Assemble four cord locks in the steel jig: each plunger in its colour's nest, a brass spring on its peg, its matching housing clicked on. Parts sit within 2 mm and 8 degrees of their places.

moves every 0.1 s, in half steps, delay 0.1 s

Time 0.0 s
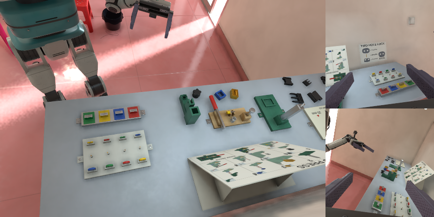C559 R392610339591518536539481410128e285628367 L505628411488507401401493511128e458665508

hold
B505500502
B518500507
B533500514
B545501519
B550501521
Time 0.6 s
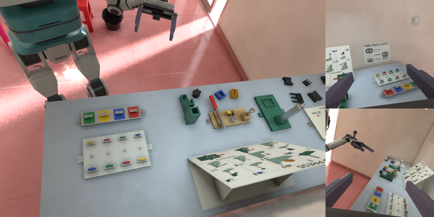C559 R401610331590518539542481411128e291628358 L512628407491507401401493508128e461665503

B548501520
B538501516
B524500510
hold
hold
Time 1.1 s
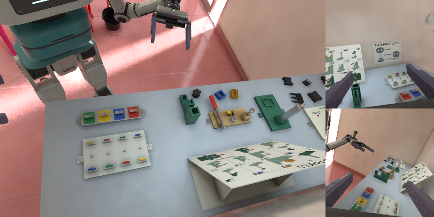C559 R420610315588518544547481414128e311628334 L527628397497507400400492503128e471665490

hold
hold
hold
hold
hold
hold
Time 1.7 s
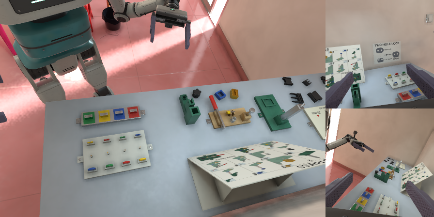C559 R419610316588518544547481414128e311628334 L526628398497507400400493503128e471665490

R506504500501500502500
R513510501503502503500
R518516499504502507500e509504493
R525522501505502509500e514506490
R532528501507504510500e515504487
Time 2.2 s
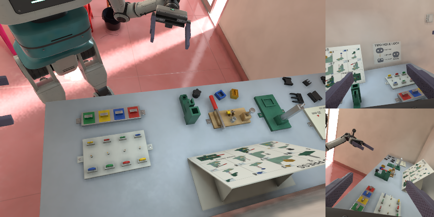C559 R423613316588521544547485413128e312628333 L526628398497507400400493503128e471665490

R538534504508504512500e515504487
R543538504506506515500e518502484
R547540505507506517500e522500481
R550544509507506519500
R553546512505508519500
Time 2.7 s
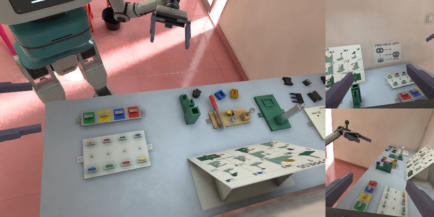C559 R434623318586530542544497410128e317629329 L526628398497507400400493503128e471665490

R554546514503508518500e524494476
R552548514503508518500e526488474
R550548515501508518500e526488476
R549546517499508517500e528486475
R547546520496508516500e528482475
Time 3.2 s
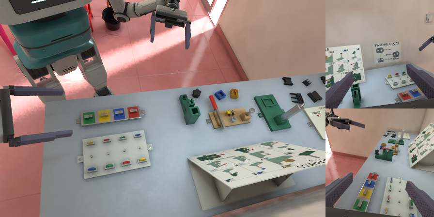C559 R449636322582544537538507408128e325627322 L526628398497507400400493503128e471665490

R543544519496508516500e526480476
R536542517496508514500e524476476
R532540516495508512500e523476479
R527536515493506510500e524478481
R523532514492506509500e520474482
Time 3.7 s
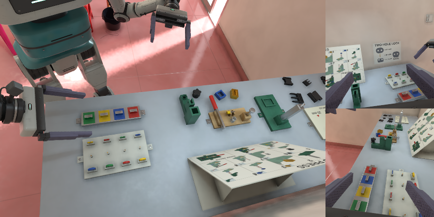C559 R460648327578556529530507405128e333622315 L526628398497507400400493503128e471665490

R518530512494506508500e518470482
R513528511493504506500e515474485
R509524510493504504500e514478490
R506520507495502504500e510480491
R505518505497502503500e508482491
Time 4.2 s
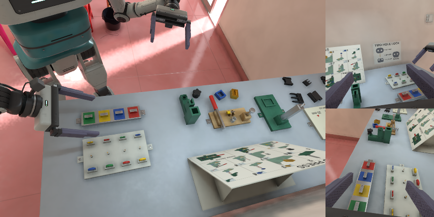C559 R464656330576562521525502403128e338615311 L526628398497507400400493503128e471665490

R503516503497502503500e510482493
R501510504497502503500e509488495
R501506502e503492497
R501504502498500501500e501492498
R500502500e502498499
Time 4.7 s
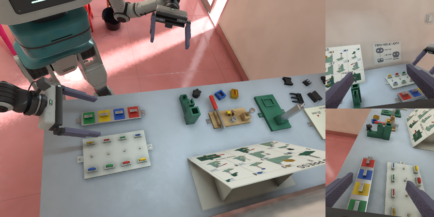C559 R465659331575564518524500403128e340611310 L526628398497507400400493503128e471665490

hold
hold
R511500495500500500460
R524500491500500500460
R541502484501500502460
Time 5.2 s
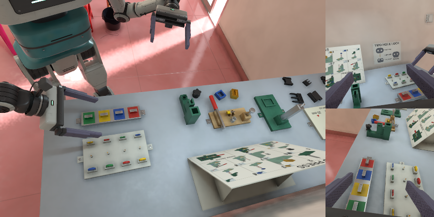C559 R466659330575564518524500403128e341611309 L526628398497507400400493503128e471665490

R559508479501500502460
R571518473500502500460
R577532470498502501460
R566554475499502502460
R545572483499502502465
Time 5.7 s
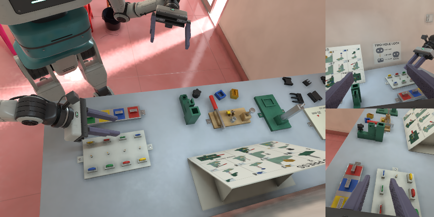C559 R484665324574565518524500403038e358615307 L526628398497507400400493503128e471665490

R523570492
R507556496e512520507
R501534498
R500518500
hold
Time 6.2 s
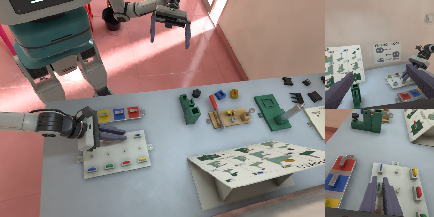C559 R489679322573566517523500403013e366621309 L526628398497507400400493503128e471665490

R499502498
hold
hold
hold
R500500500500500500497
R500500500500500500496
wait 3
R500500500500500500497
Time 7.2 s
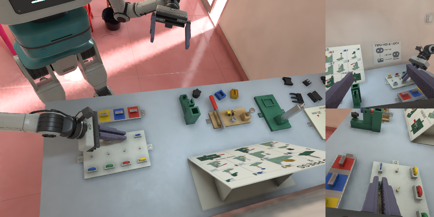C559 R489680322573566517523500403008e366622309 L526628398497507400400493503128e471665490

hold
hold
hold
hold
R500490500
R497480503
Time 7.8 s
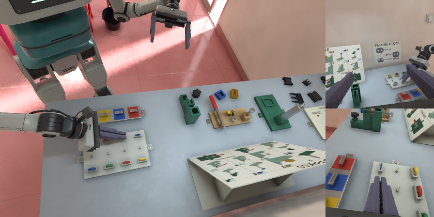C559 R489680322573566517523500403003e366622309 L526628398497507400400493503128e471665490

R484470509
R468466519
R445474532
R427486542
R418496546
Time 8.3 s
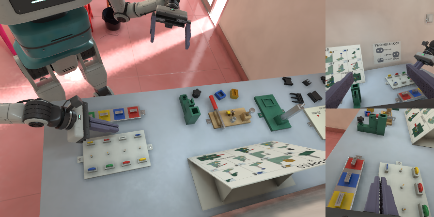C559 R479672327573566517522500403003e358618308 L526628398497507400400493503128e471665490

R418500548
R420502548e429486514
R426506546
R441512535
R457518525
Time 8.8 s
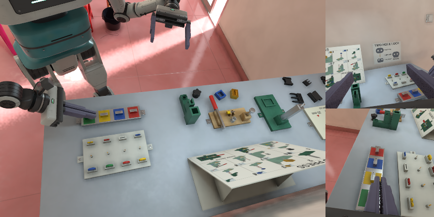C559 R458673340573566516522500403003e337616312 L526628398497507400400493503128e471665490

R479518512
R493514506
R500508500
R500504500
hold
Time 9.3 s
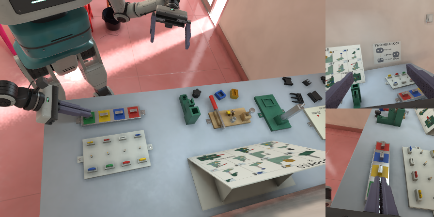C559 R453676342573566517523500403003e332617314 L526628398497507400400493503128e471665490

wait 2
R500504500
R500508500
R500508500501500502500
R500508500
hold
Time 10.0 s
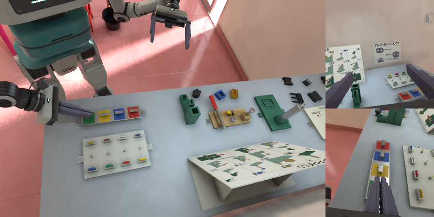C559 R453677342573566517523500403003e332617314 L526628398497507400400493503128e471665490

hold
R500504500
R500502500500500500510
hold
hold
hold
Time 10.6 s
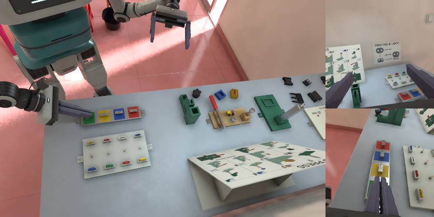C559 R453677342573566517523500403011e332617314 L526628398497507400400493503128e471665490

R500496500
R499486498
R502478493
R507476475
R512480453
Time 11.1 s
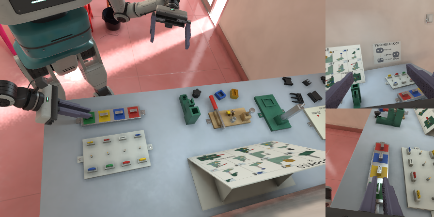C559 R454674341573566517523500403013e332616314 L526628398497507400400493503128e471665490

R516488431
R519496420501500502500
R520506417
R517514422
R512526447
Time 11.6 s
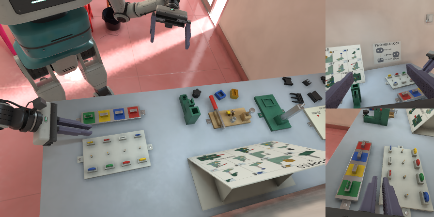C559 R459673321572567518523501403013e336613311 L526628398497507400400493503128e471665490

R505536474e516510498
R502530491
R501516496
R500508500
hold
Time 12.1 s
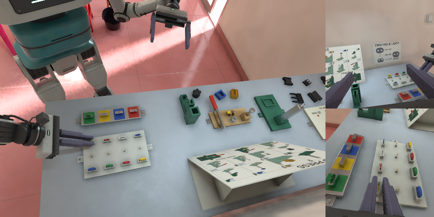C559 R460680315572567517523501403013e339615311 L526628398497507400400493503128e471665490

hold
hold
R500500500500500500497
hold
hold
R500500500500500500497
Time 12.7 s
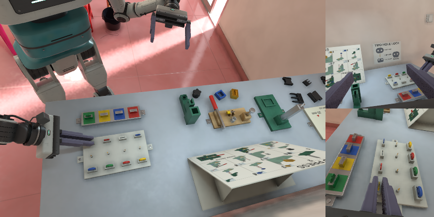C559 R460680315572567517523501403010e339615311 L526628398497507400400493503128e471665490

hold
R500500500500500500497
hold
hold
R500490500
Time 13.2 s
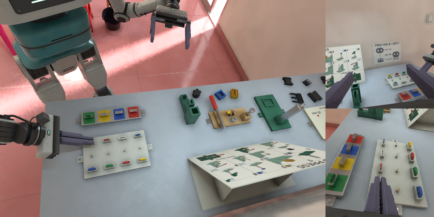C559 R460680315572567517523501403003e339615311 L526628398497507400400493503128e471665490

R501480504
R505468517
R510464537
R518474563
R525488587
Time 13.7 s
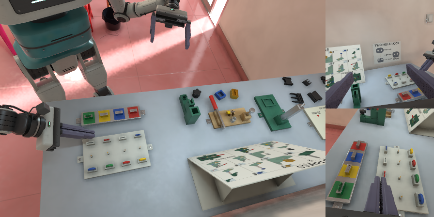C559 R461673321572567517523500403003e339613310 L526628398497507400400493503128e471665490

R526496592
R525502588
R520512571
R514518548
R507518525
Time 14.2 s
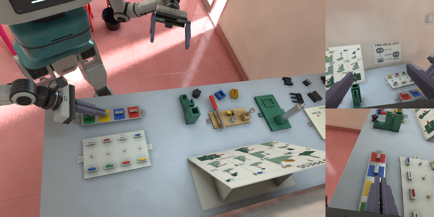C559 R468674343572567517523500403003e347619310 L526628398497507400400493503128e471665490

R503514510
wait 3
R499500498
hold
R499502498
R499506498
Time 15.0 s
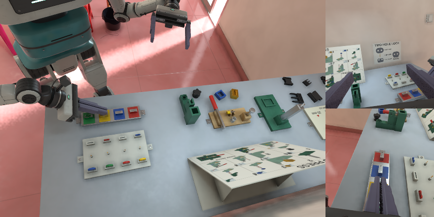C559 R468676345572567517523501403003e349622310 L526628398497507400400493503128e471665490

R500506500
R500506500e504498499
R500508500e504496499
R498508499499502502500
hold
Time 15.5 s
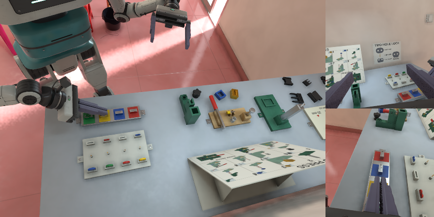C559 R468677345573567517523501403003e349621310 L526628398497507400400493503128e471665490

hold
hold
R499504498
R499502498500500500510
hold
hold
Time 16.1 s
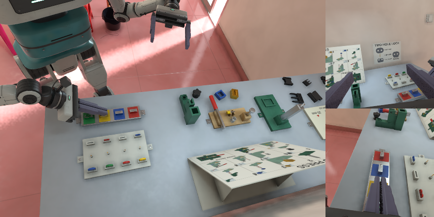C559 R468677345573567517522500403003e349621310 L526628398497507400400493503128e471665490

hold
hold
hold
R502496501
R504488501
R507478496
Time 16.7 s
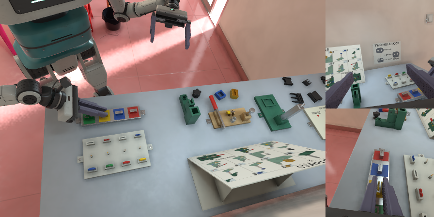C559 R468677345572567516522500402013e349621310 L526628398497507400400493503128e471665490

R525476485
R545480475
R565488465501500498500
R575494458
R581498454499500498500e567492495
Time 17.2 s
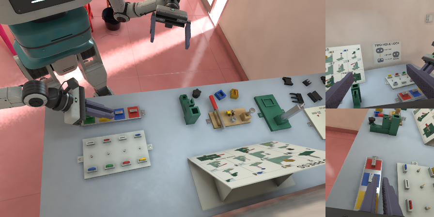C559 R478672340573566517522500403013e357619309 L526628398497507400400493503128e471665490

R581500454499500496500e568492499
R578506453
R571514457
R552526471501500498500
R529536484
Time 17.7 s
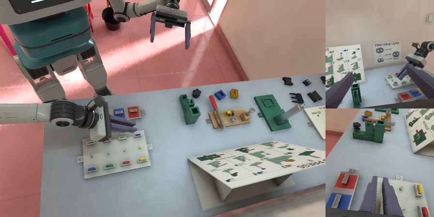C559 R500673328574565517523500403013e376619309 L526628398497507400400493503128e471665490

R510530491499502498500
R501516498
R498508501
hold
hold
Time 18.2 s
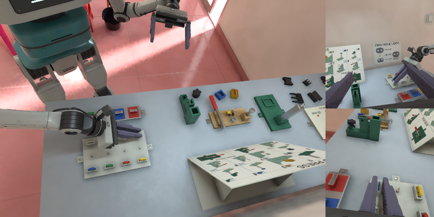C559 R503679325575564517522500403013e379623311 L526628398497507400400493503128e471665490

R500500500
hold
hold
R500500500500500500497
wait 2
R500500500500500500497
hold
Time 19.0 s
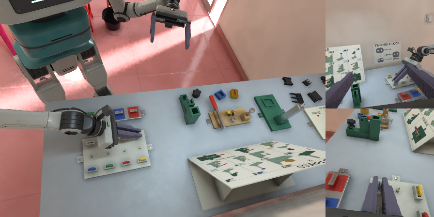C559 R503680325575564517522500402003e379623311 L526628398497507400400493503128e471665490

R500500500500500500497
hold
hold
R500500500500500500508
hold
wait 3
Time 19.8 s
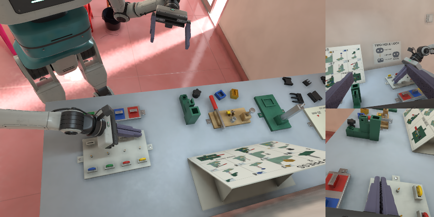C559 R503680325575564517522500402003e379623311 L526628398497507400400493503128e471665490

hold
hold
R500490500500500500490
R499480502
R487468514
R473464529
